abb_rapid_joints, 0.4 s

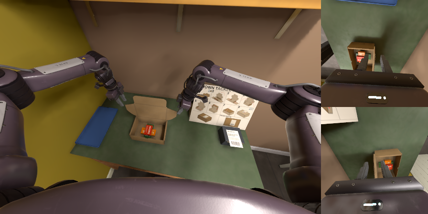R joints 85 34 -91 89 -74 1 62, 528 -97 229, 4 21 -98, -99 14 -1, 36. L joints 96 41 -110 71 -71 21 23, 576 263 229, -3 -20 -98, 99 -14 0, 35. Torso joints 904. Base. Head 2 52. Camera 133 3 757, 61 2 -79, 4 -100 0
T_ROB_R: MoveAbsJ [84.9,34.3,-91.1,88.7,-74.4,1.1,61.8], vmax, fine, tool0;
T_ROB_R: g_MoveTo 36.3;
T_ROB_L: MoveAbsJ [96.3,41.0,-110.4,70.7,-71.2,20.7,23.2], vmax, fine, tool0;
T_ROB_L: g_MoveTo 35.1;
Set_torso [903.7];
Set_base [0.0,0.0,0.0];
Set_head [2.0,51.9];

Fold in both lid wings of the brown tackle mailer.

T_ROB_R: MoveAbsJ [86.1,31.2,-94.7,85.9,-72.0,2.9,62.0], vmax, fine, tool0;
T_ROB_L: MoveAbsJ [95.0,39.0,-110.5,69.1,-70.8,21.1,24.0], vmax, fine, tool0;
Set_base [-0.1,-0.1,0.0];
Set_head [2.1,51.9];
